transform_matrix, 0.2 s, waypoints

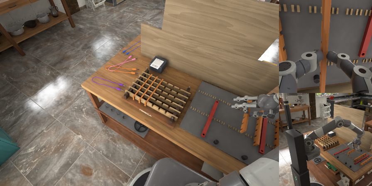R 683 -209 123, 2 19 -98, 7 98 19, 4, tips 0 -16 175, 30 105 171, 0 11 178, -30 105 171. Base. Camera 5 191 872, 52 29 -81, 48 -88 0
matrix: -0.997 0.071 0.019 0.683 0.074 0.979 0.189 -0.209 -0.005 0.189 -0.982 0.123; gripper: 0.004; thumb: 0.000 -0.016 0.175; index: 0.030 0.105 0.171; middle: 0.000 0.011 0.178; ring: -0.030 0.105 0.171
base: 0.000 0.000 0.000

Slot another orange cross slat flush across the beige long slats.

matrix: -0.997 0.072 0.013 0.662 0.073 0.980 0.183 -0.080 0.000 0.184 -0.983 0.160; gripper: 0.000; thumb: 0.000 -0.002 0.169; index: 0.030 0.097 0.176; middle: 0.000 -0.010 0.168; ring: -0.030 0.096 0.176
base: 0.001 0.000 0.001
